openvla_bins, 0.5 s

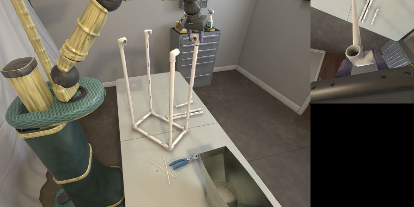R 204 -322 819, 30 48 82, -79 -36 50, 46. Camera 919, -3 -79 -61

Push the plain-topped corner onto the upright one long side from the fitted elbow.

128 138 136 128 128 128 84
